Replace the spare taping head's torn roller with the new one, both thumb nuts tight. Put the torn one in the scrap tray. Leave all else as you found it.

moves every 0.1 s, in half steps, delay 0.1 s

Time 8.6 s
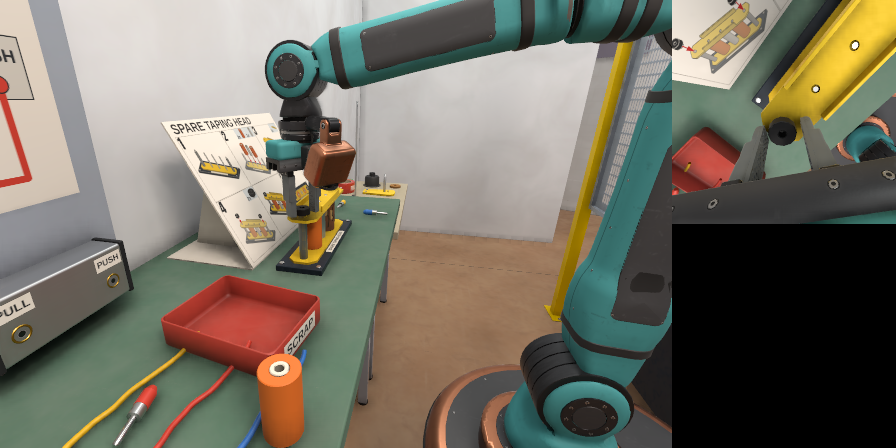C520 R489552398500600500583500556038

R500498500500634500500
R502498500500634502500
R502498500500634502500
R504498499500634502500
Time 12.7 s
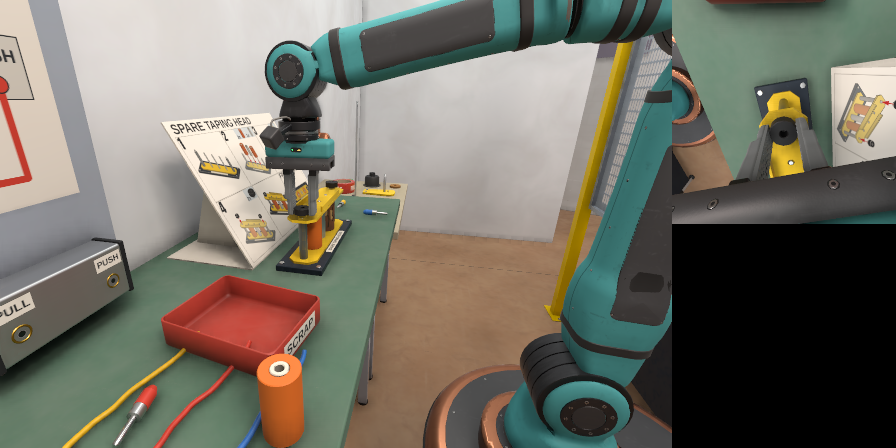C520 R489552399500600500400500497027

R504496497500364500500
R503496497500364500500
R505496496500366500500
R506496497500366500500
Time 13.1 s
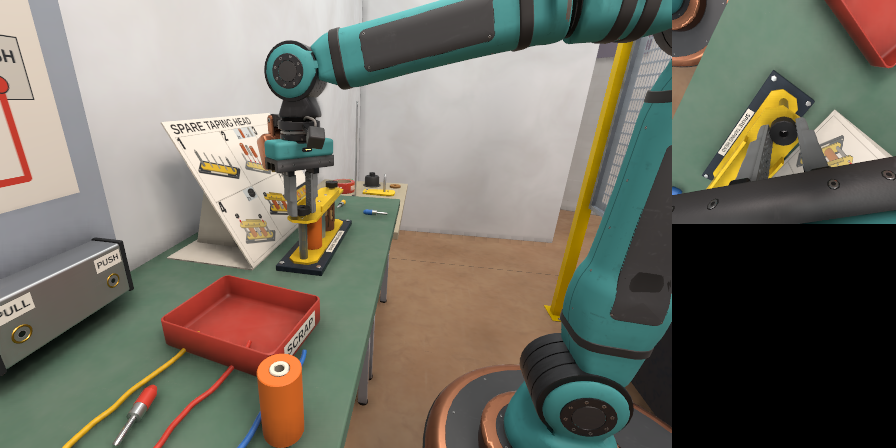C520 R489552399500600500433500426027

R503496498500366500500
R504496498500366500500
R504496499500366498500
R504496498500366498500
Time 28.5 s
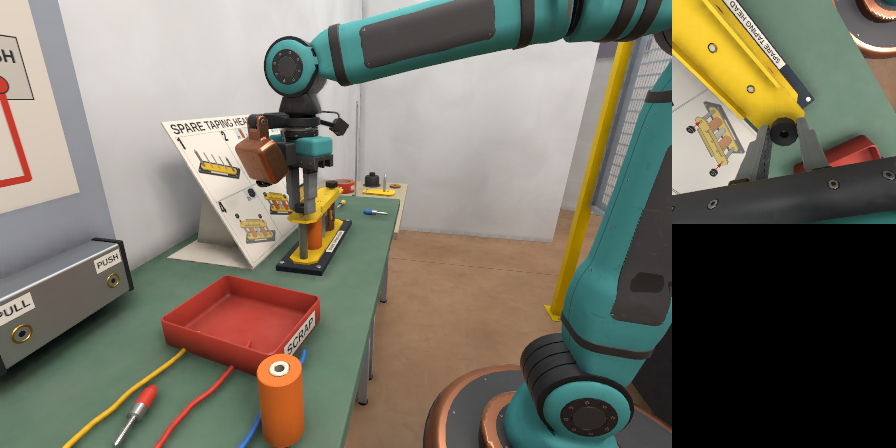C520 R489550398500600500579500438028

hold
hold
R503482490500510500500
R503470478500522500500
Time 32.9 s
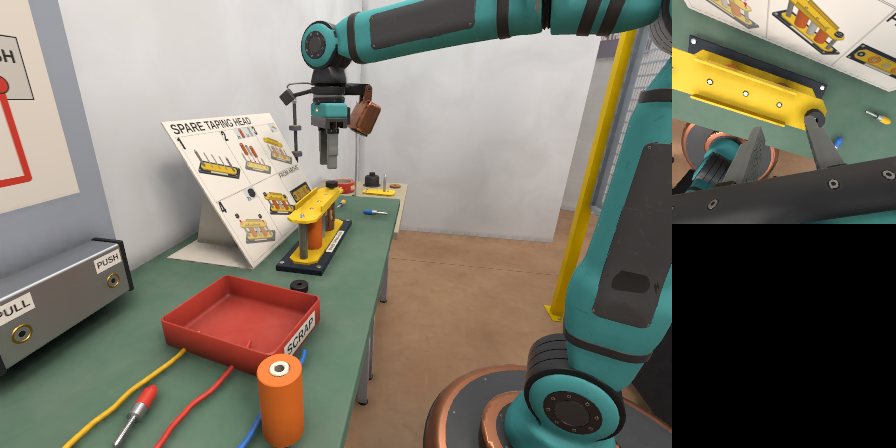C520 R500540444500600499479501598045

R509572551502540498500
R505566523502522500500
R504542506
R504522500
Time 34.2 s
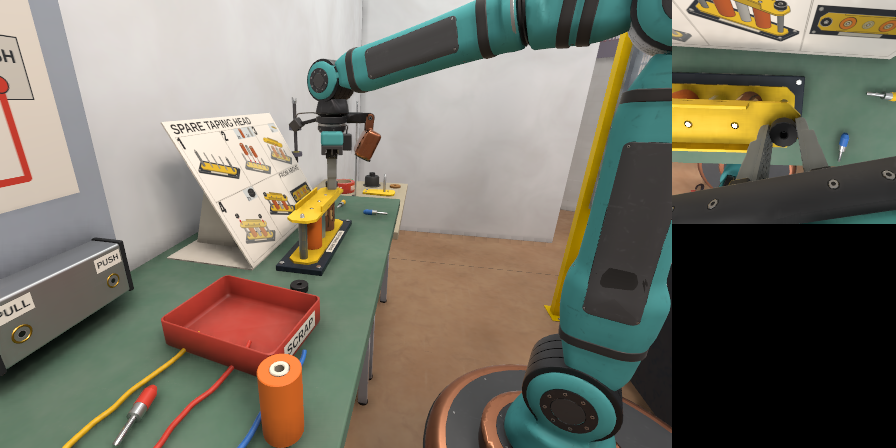C520 R501553451500600500497500600027

R502496500500410500500
R502496500502376500500
R502496501502364501500
R502496501502362501500
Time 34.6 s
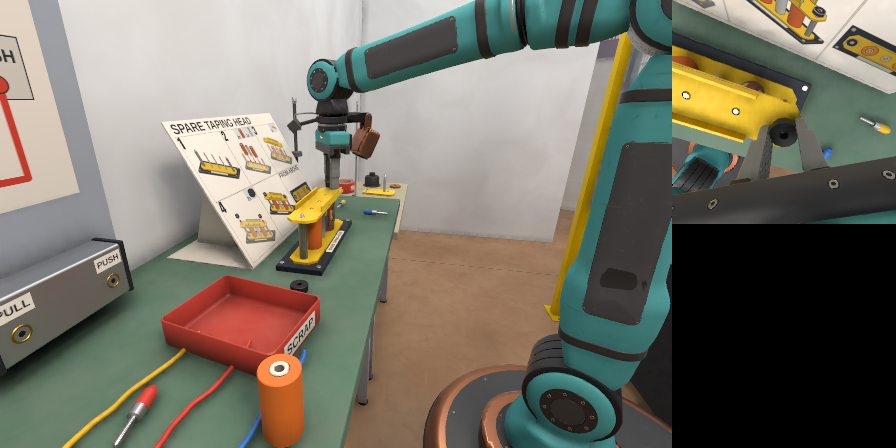C520 R501553451500600500456500590027

R503496500502362501500
R502496499501362502500
R502496499501362502500
R502496499501362502500
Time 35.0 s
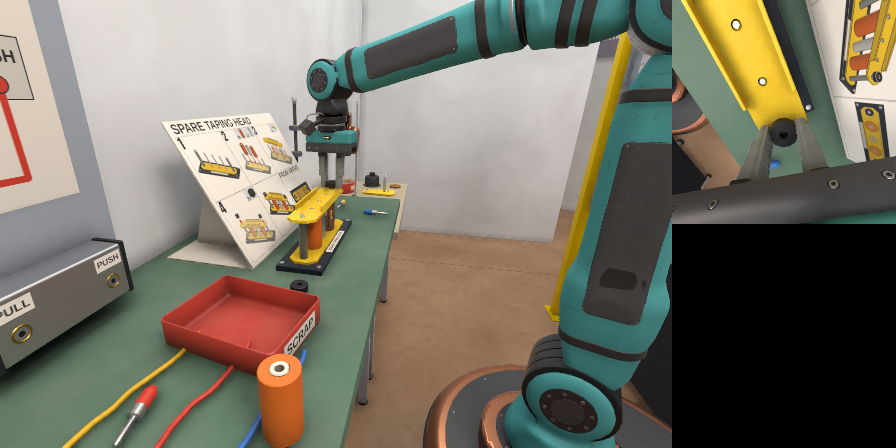C520 R501553451500600500402500518027

R502496500500362502500
R502496498500362500500
R503496499500362500500
R503496499500362500500
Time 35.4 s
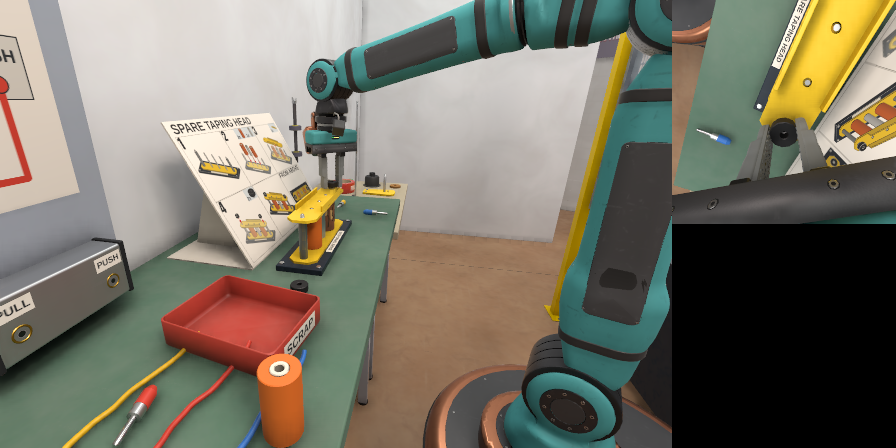C520 R501553451500600500420500440027

R504496498500362500500
R503496498500362500500
R504496498500362500500
R504496499500362500500
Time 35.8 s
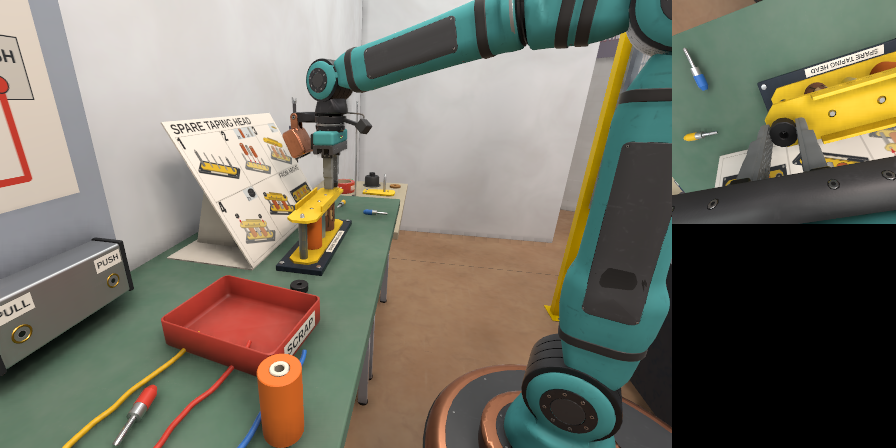C520 R501553451500600500491500400027

R504496498500362500500
R504496499500362500500
R503496499500362500500
R503496500500362500500
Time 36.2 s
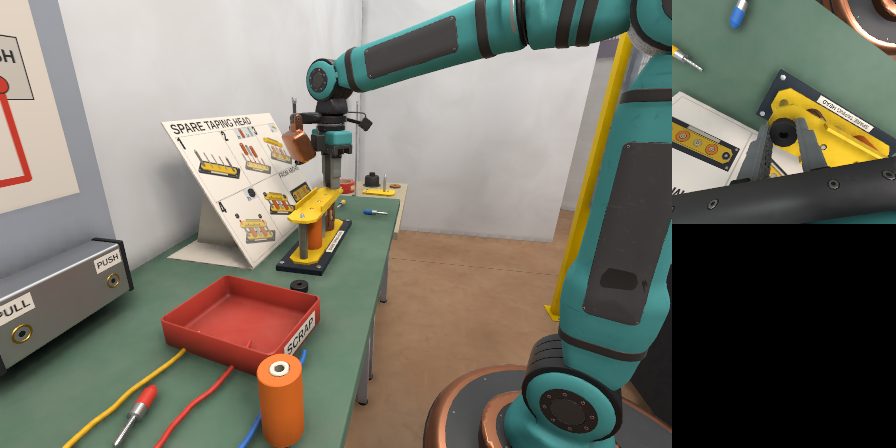C520 R501553450500600500559500419027

R503496500500362500500
R503496501500362500500
R502496499499362498500
R502496500500362498500
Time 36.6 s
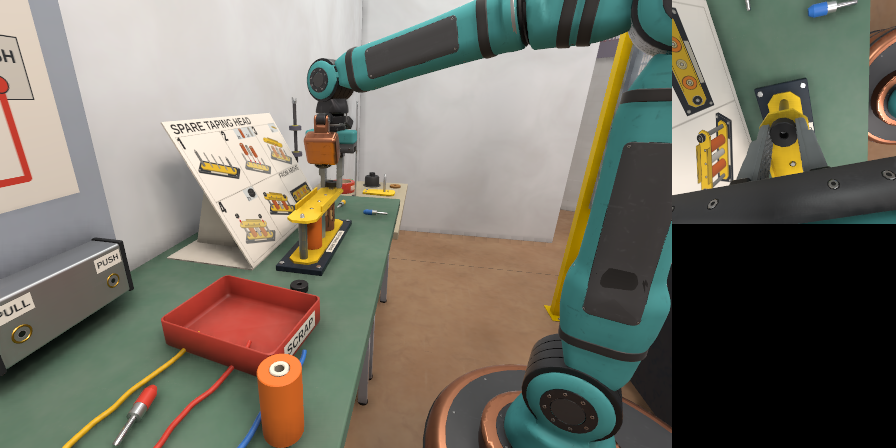C520 R501553450500600500599500489027

R502496500500370498500
R503496499501408498500
R503496499501452498500
hold
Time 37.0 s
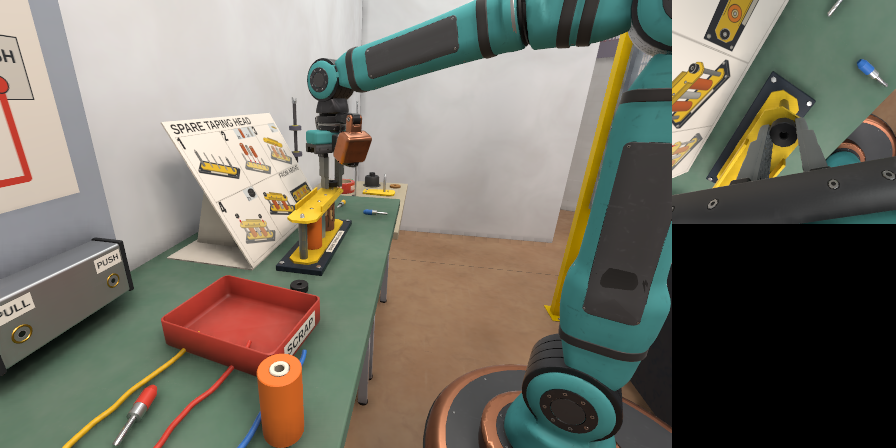C520 R501553450500600500577501564027

hold
hold
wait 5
R501494498501500498511
hold
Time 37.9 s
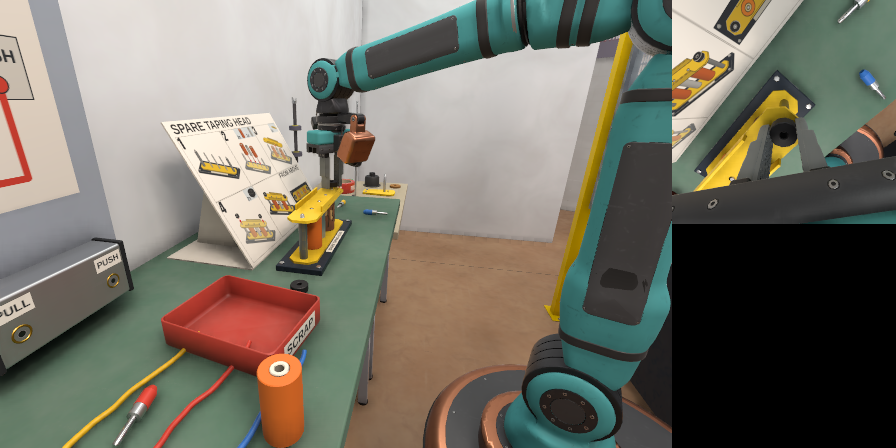C520 R501553450500600500575501566027

hold
R501498498
R501498498500524500500
R501498498500566500500
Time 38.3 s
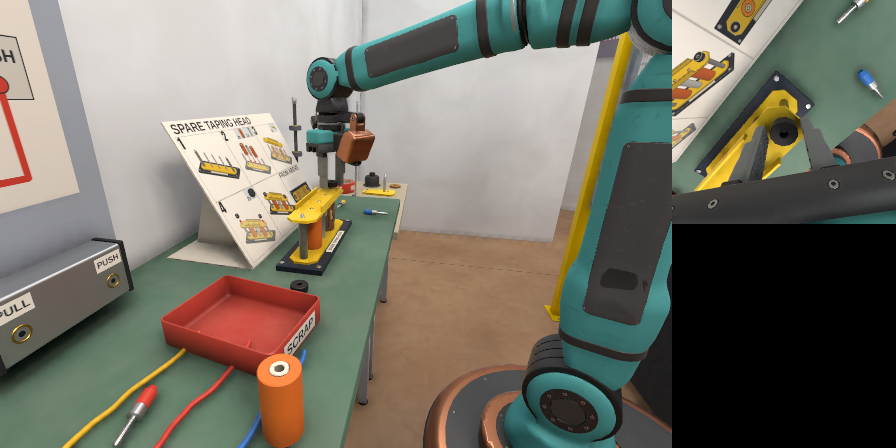C520 R501552450500600500575500566038

R503498500500606500500
R503498499500628500500
R503498499500634500500
R500498498500634500500
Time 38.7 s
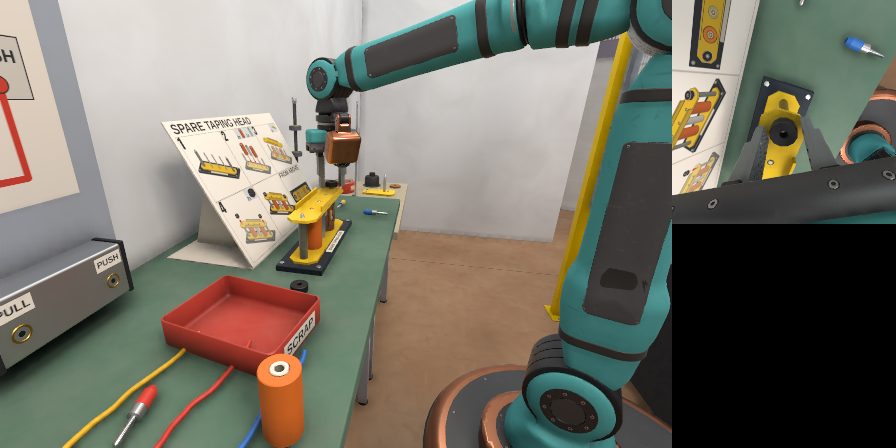C520 R501552451501600500599499511038

R500498498500634502500
R502498498500634502500
R504498498501634502500
R503498498500634500500
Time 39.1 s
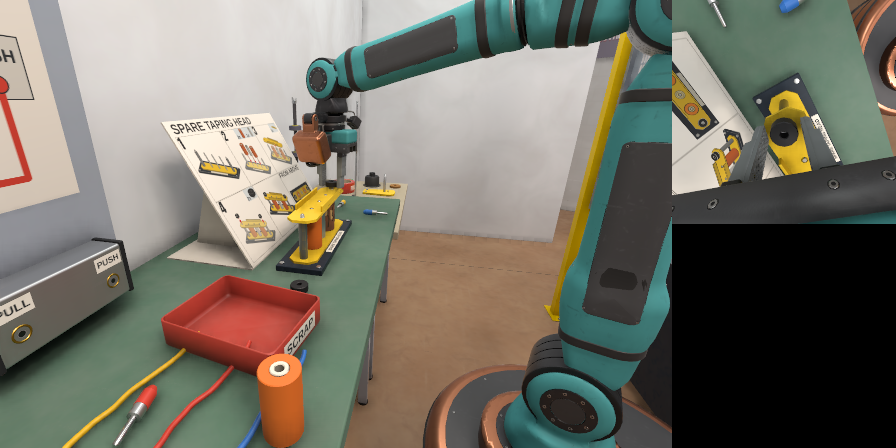C520 R501552450500600500577500436038

R501498499500634500500
R501498498500634500500
R501496498500634500500
R502496498500634500500
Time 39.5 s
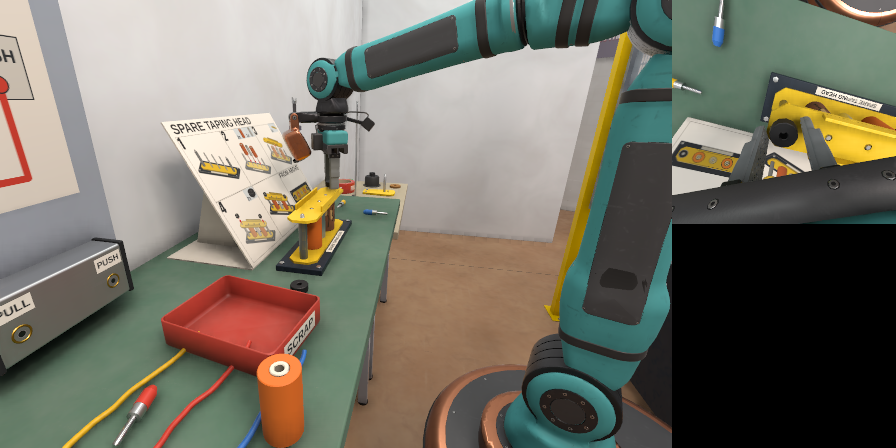C520 R501552450500600500507500400038

R502496498500634500500
R502498500502632500500
R502498499503632501500
R502498499503634500500
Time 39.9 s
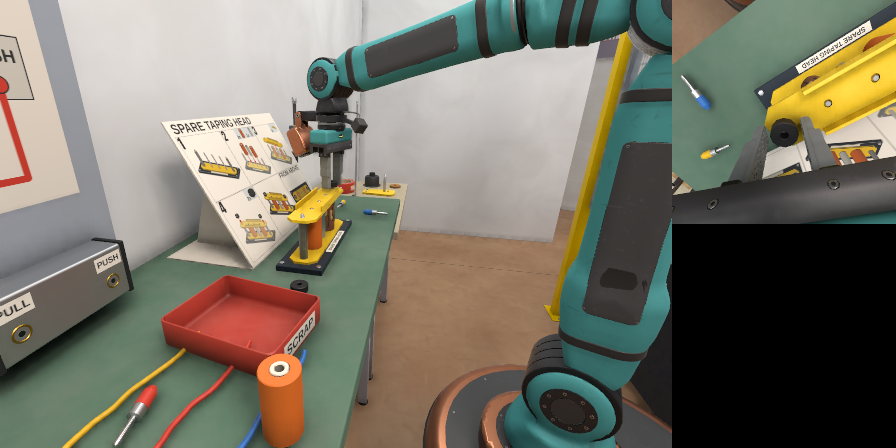C520 R501552450500600499440500420038

R501498499500634500500
R501498498500634500500
R501498498500634500500
R500498498500634500500
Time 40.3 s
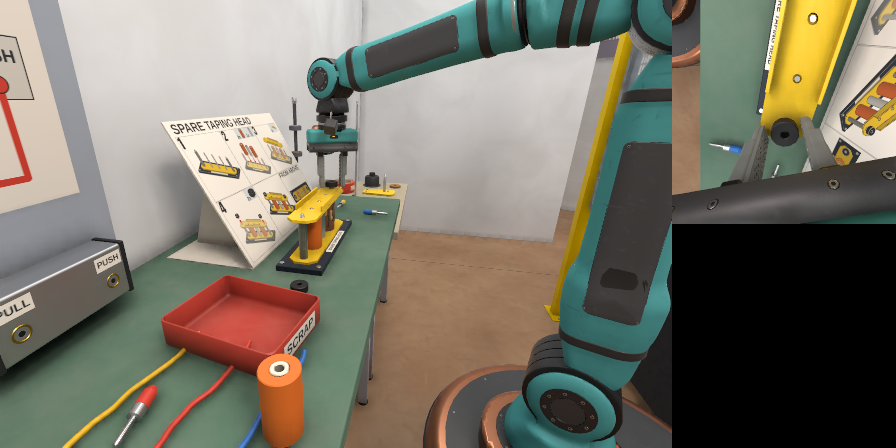C520 R501552451500600500400500497038

R502496498500634500500
R501498498500634500500
R502498499500634500500
R502498499500632500500
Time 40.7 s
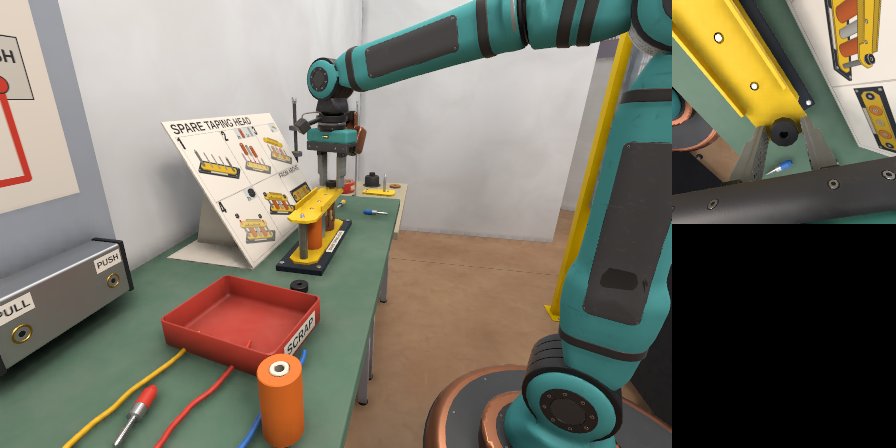C520 R501552450500600500429500570038

R501498498500608500500
R501496498500566500500
hold
hold
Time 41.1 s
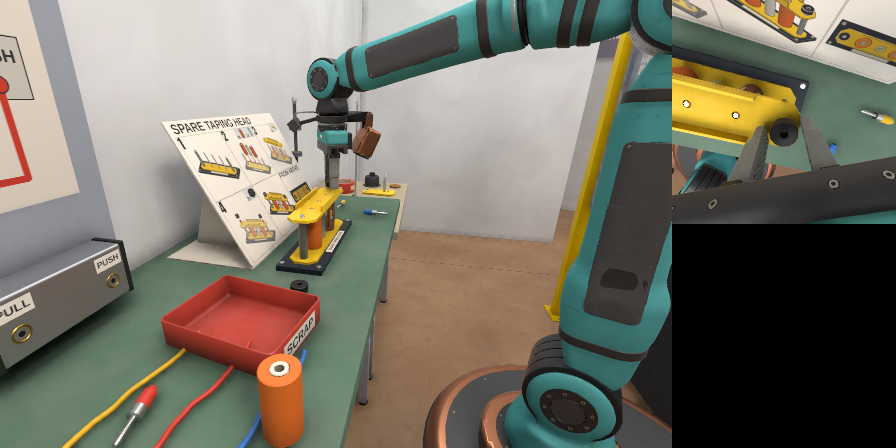C520 R501552450500600500480500598038

R502498498
R502498498500500500500
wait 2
R502498498500500500462
hold
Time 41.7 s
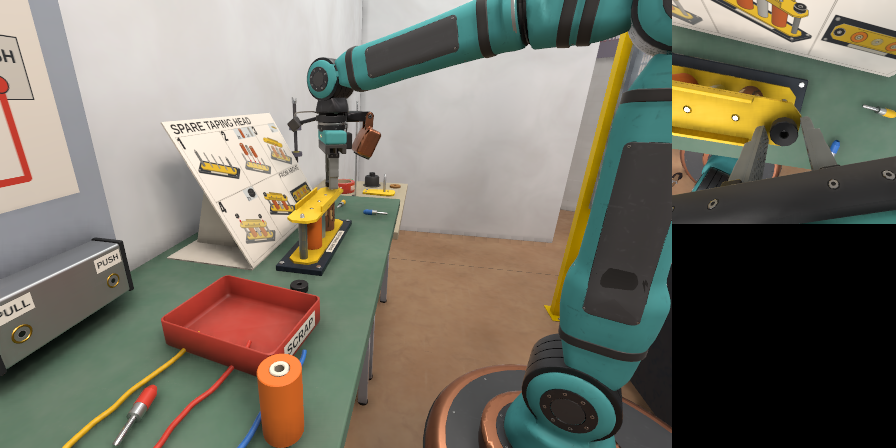C520 R501552451500600500481500598038

hold
hold
R500498498500476500500
R500498498500432500500
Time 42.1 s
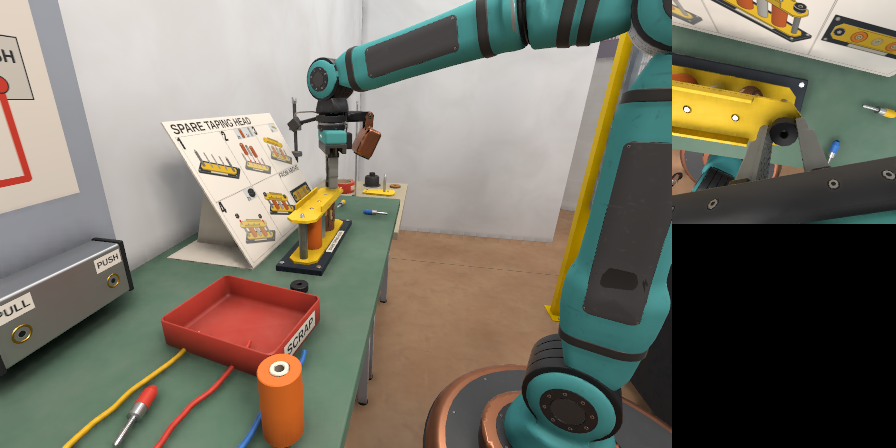C520 R501552451500600500480500598028

R500498498500392500500
R501498498500372500500
R501498498500368500500
R501498498500368500500
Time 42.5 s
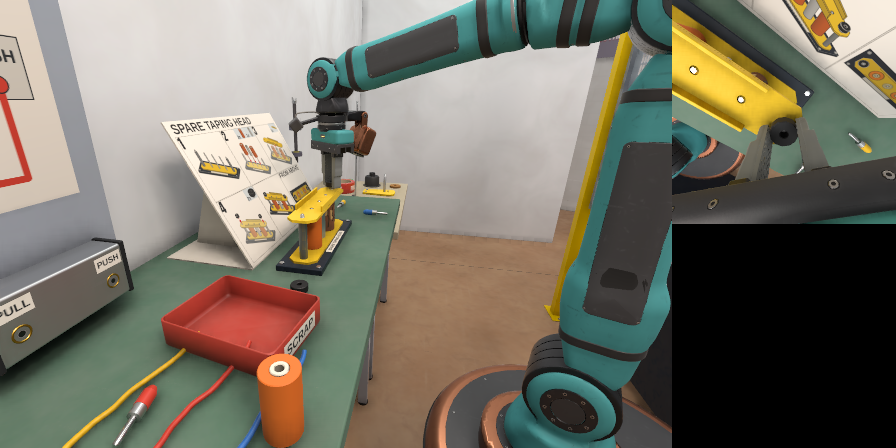C520 R501552451500600500428500569028

R503498498500366500500
R503498496500366500500
R501498498500366500500
R502498498500366500500
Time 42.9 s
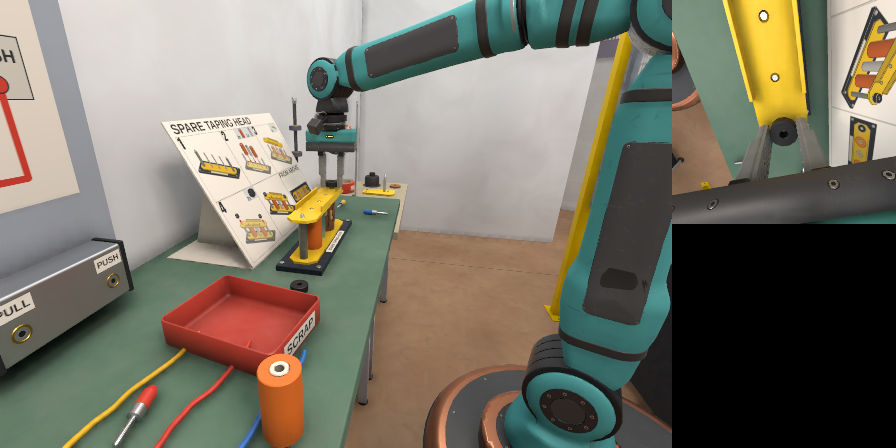C520 R501552451500600500400500496028

R503498496500366500500
R503498497500366500500
R502498497500366500500
R503498497500366500500
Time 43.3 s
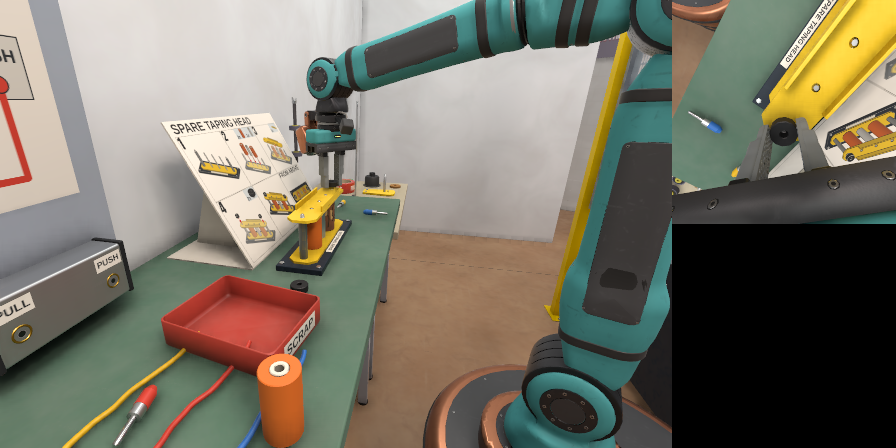C520 R501552451500600500427500432028

R503498498500366500500
R504498498500366500500
R503498497500366500500
R504498498500366500500
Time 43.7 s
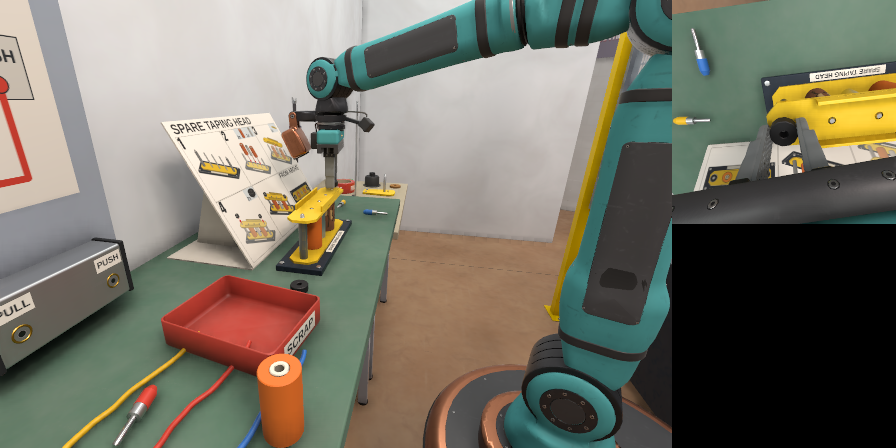C520 R501552450500600500508500400028

R504498499500366500500
R503498499500366500500
R504498498500366500500
R504498499500368500500
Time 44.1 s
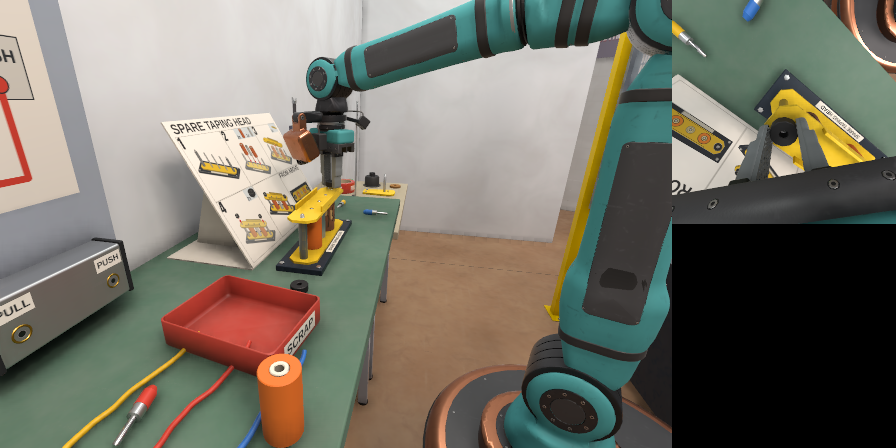C520 R501552450500600500578499437028

R503498498500368500500
R504498499500366500500
R502498500500366500500
R502498500500366500500
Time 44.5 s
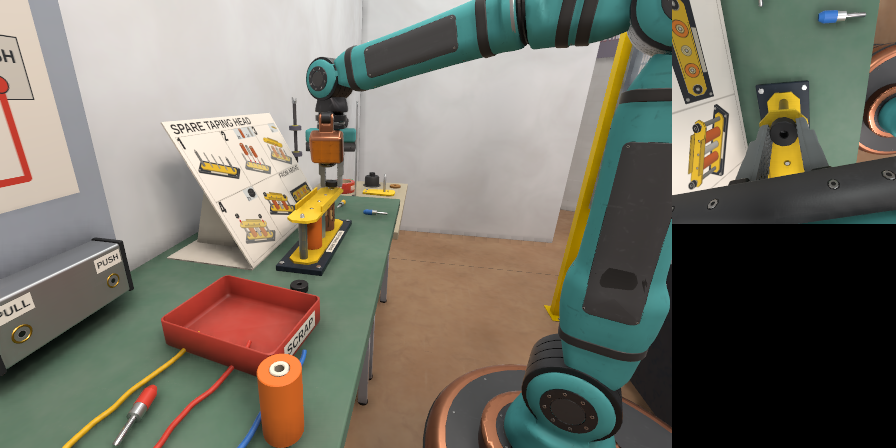C520 R501552450500600500599500512028

R502498498500390500500
R503498499500432500500
hold
hold
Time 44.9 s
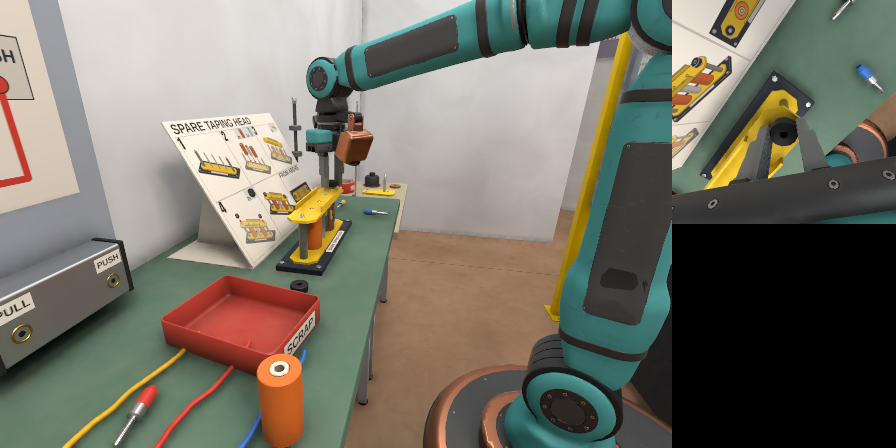C520 R501552450500600500576500565028

hold
hold
R501498498500500500510
hold
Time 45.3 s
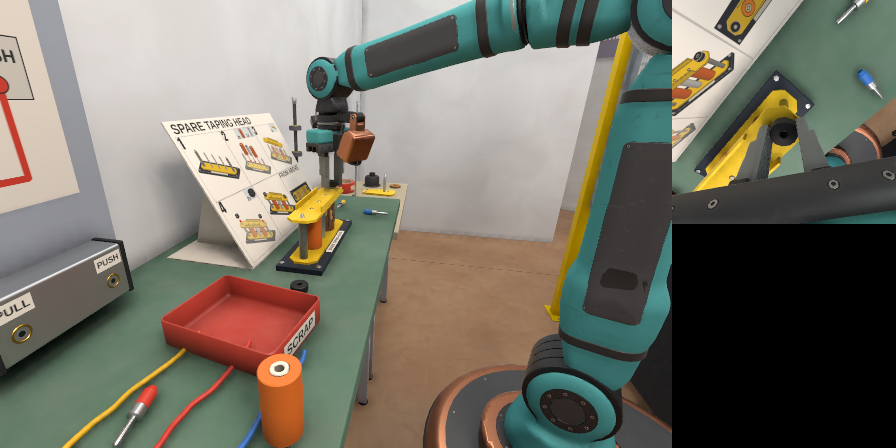C520 R501552450500600500575500566038

hold
hold
R501496498500524500500
R501496498500568500500
R501498498500608500500
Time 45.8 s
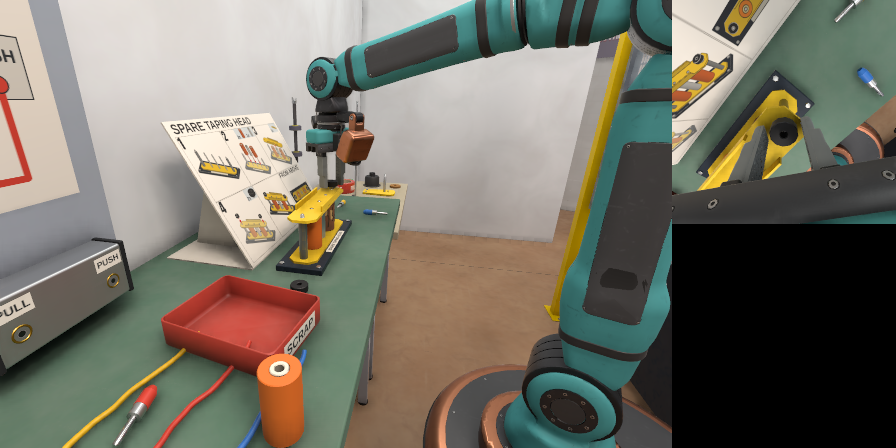C520 R501552450501600500583499555038

R503498499500628500500
R503498499499632502500
R502498498500634502500
R502498498500634502500
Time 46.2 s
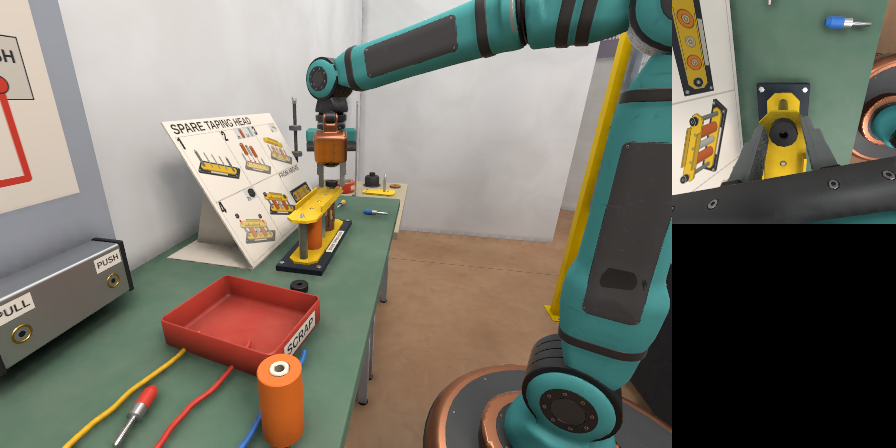C520 R501552450500600500598500481038

R502498498500634500500
R502496499500634500500
R502496499500634500500
R501498499500634500500
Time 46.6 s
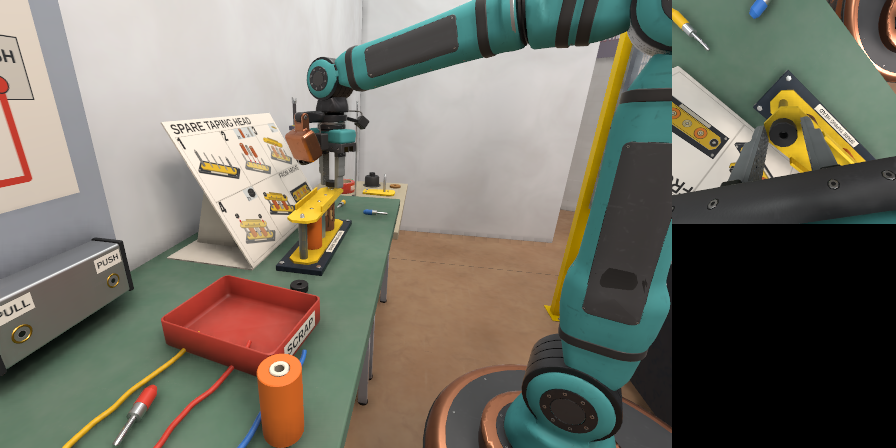C520 R501552451500600499554499416038

R501498498500634500500
R501498498502634501500
R502496498502632500500
R502498498502632500500
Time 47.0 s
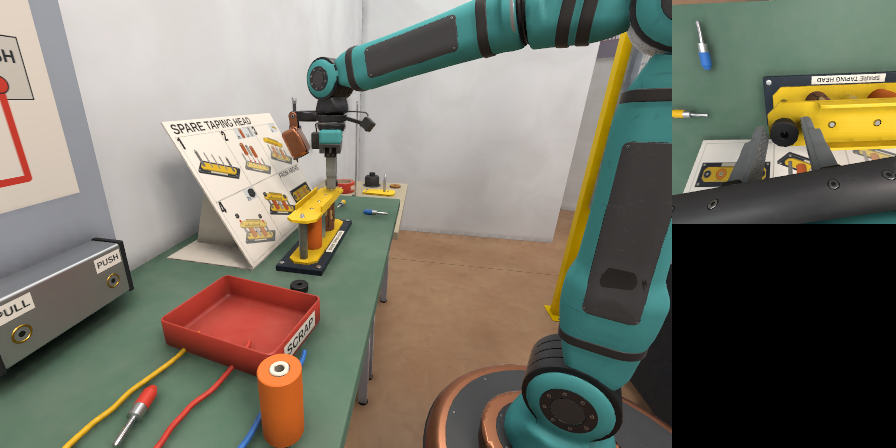C520 R501552451500600500486500401038

R501498498500634500500
R501498497500634500500
R502498499500634500500
R501496499500634500500
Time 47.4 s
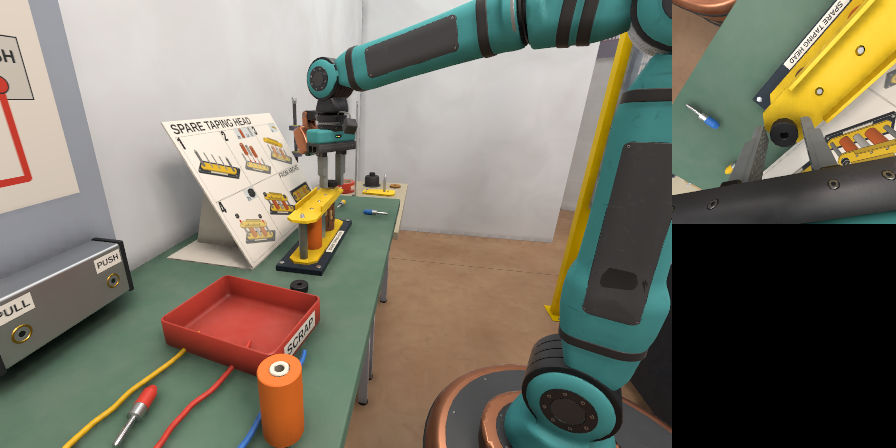C520 R501552450500600500414500449038

R501498498500634500500
R501498498500634500500
R502498498500634500500
R502496498500634500500
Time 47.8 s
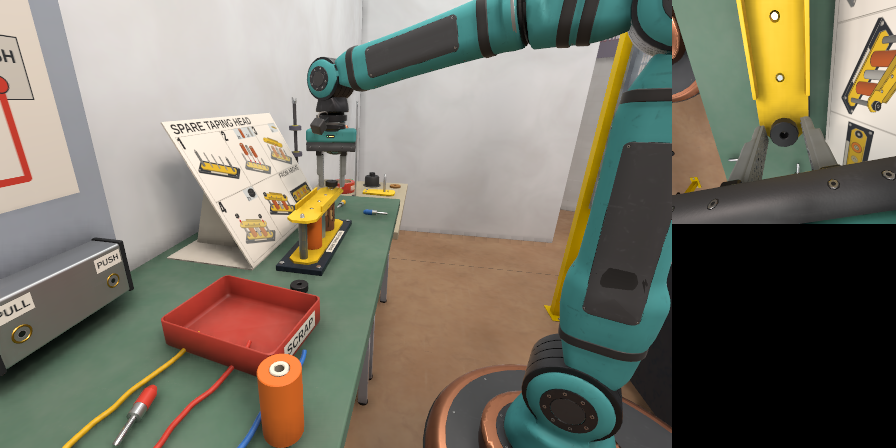C520 R501552450500600500402500518038

R502496499500632500500
R502498499500632500500
R502498499500634500500
R501498498500610500500
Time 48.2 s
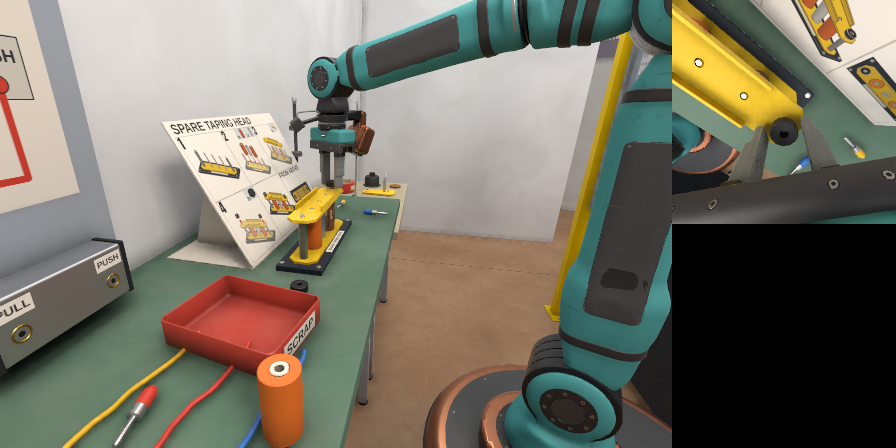C520 R501552451499600500444500583038

R501498498501568498500
hold
hold
hold
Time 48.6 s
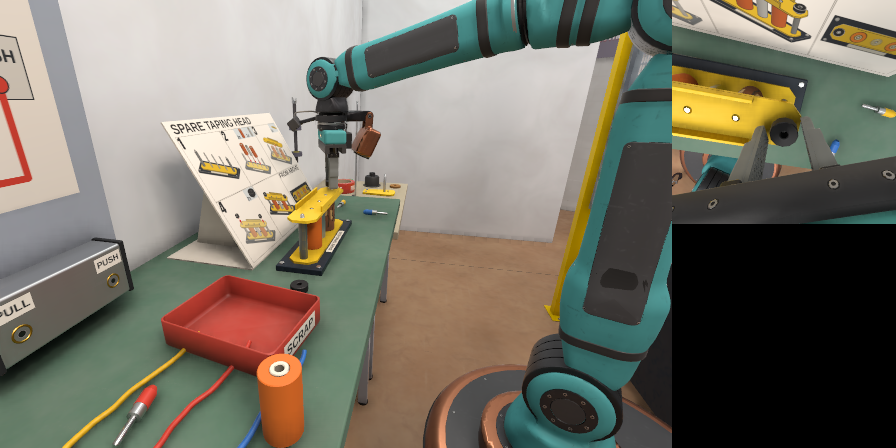C520 R501552451500600501481500598038

hold
R502496498500498500462
hold
hold
hold
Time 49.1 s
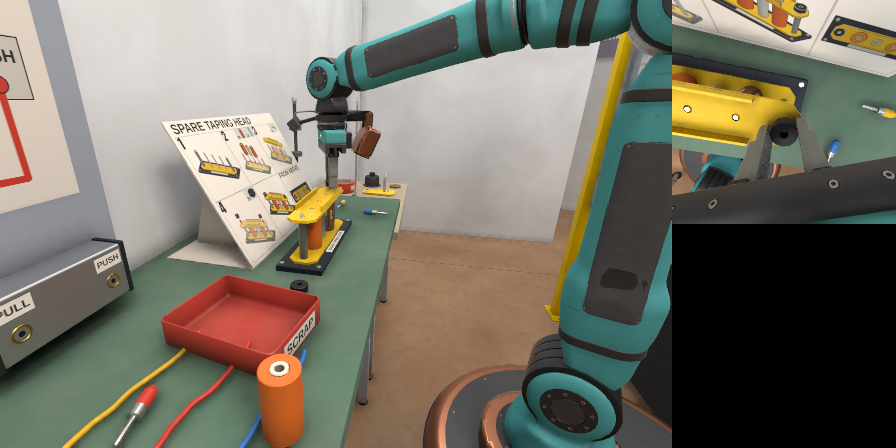C520 R501552451500600501480500598028

R502498498500476500500
R502498498500434500500
R502496498500394500500
R501496498500374500500
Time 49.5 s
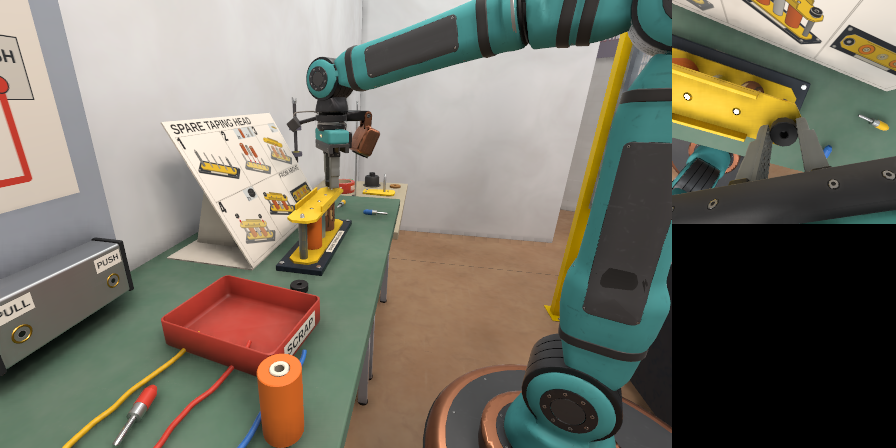C520 R501552451500600501451500587028

R501496498500368500500
R501496498500366500500
R503496498500366500500
R503496496500366500500
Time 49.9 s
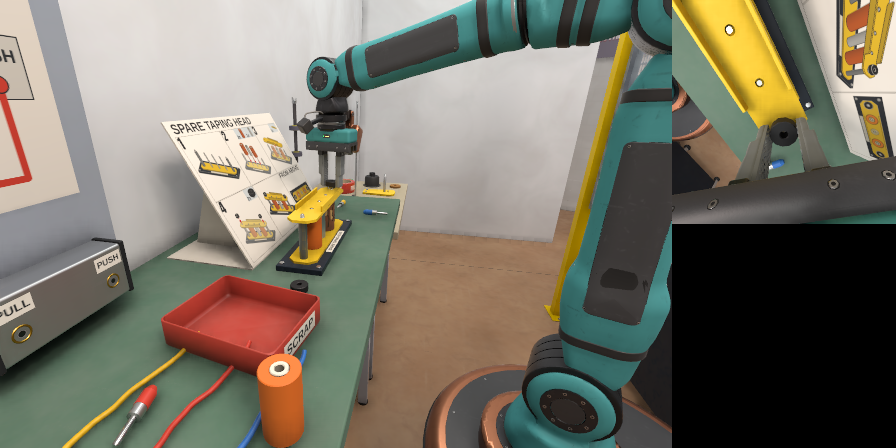C520 R501552451500600500403500526028

R501496498500366500500
R502496498500366500500
R502496498500366500500
R503496497500366500500
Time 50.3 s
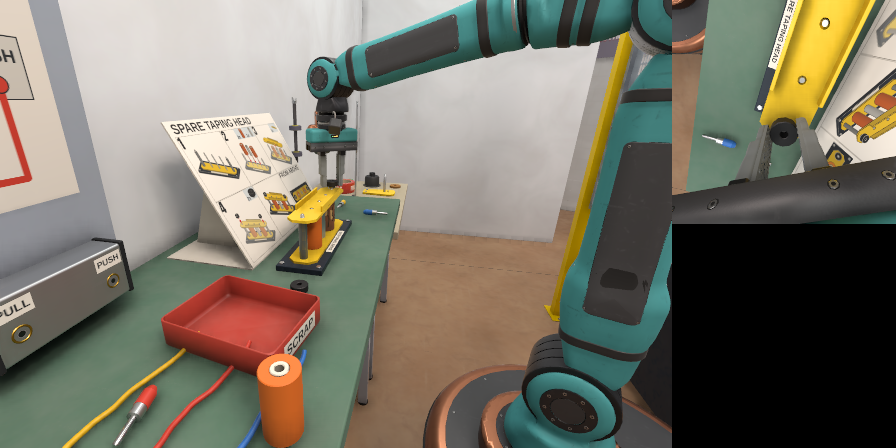C520 R501552451499600500414500448028

R504496498500366500500
R503496497500366500500
R503496498500366500500
R504496498500366500500
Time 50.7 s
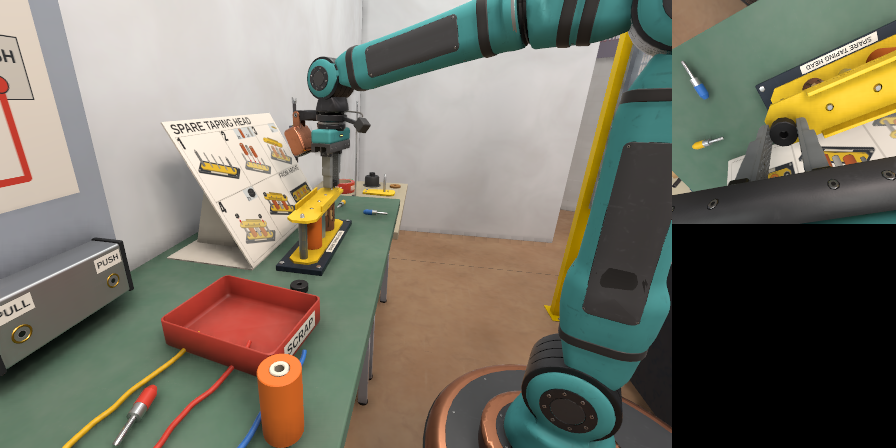C520 R501552451499600500478500402028

R503496497502366500500
R504496498502366500500
R502496498500366500500
R503496499501366498500
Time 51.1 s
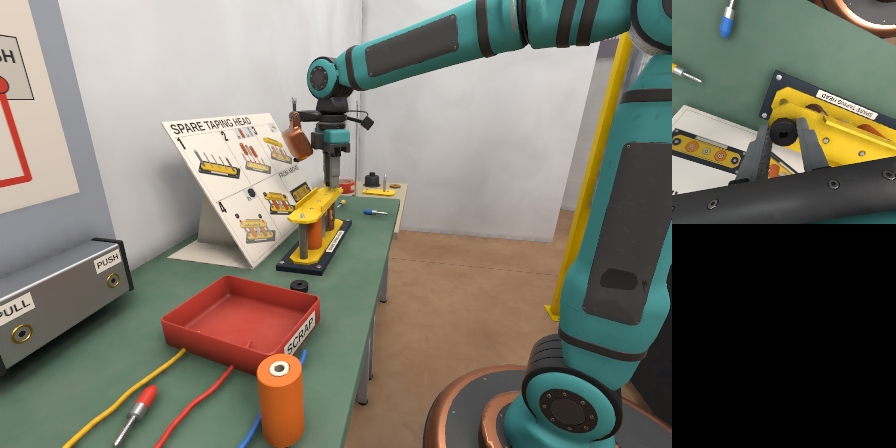C520 R501552450500600500547500412028

R503496499501366498500
R504496499500366500500
R503496498500366500500
R504496499500366500500
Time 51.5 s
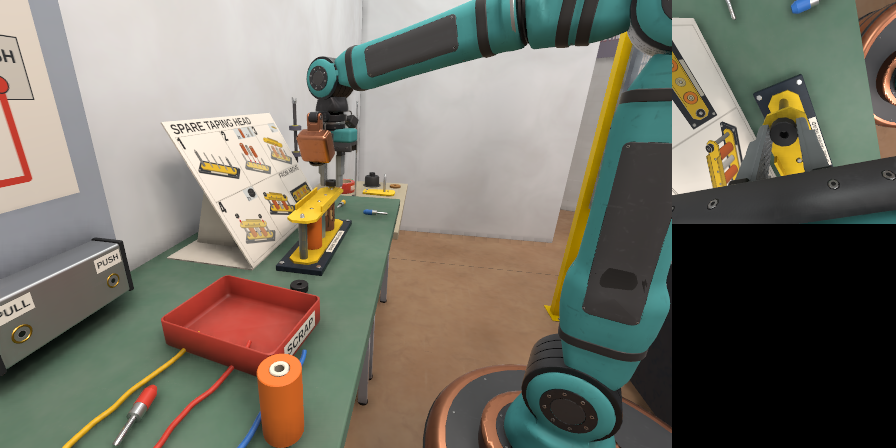C520 R501552450500600499596500473028

R502496500502366500500
R502496498502368500500
R502496499500392500500
R503496499500434500500
